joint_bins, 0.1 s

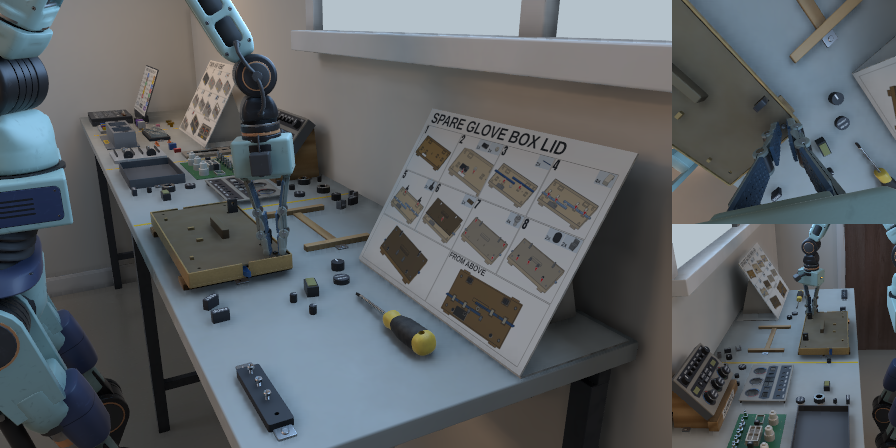R joints 39 31 12 121 -18 26 -76, 406 -209 57, 5 -5 -100, 89 -45 7, 13. Torso joints 418. Base. Camera 87 -1110 422, 41 85 -33, 90 -44 -1

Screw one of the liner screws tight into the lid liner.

136 130 138 128 117 130 98 24 128 128 128 128
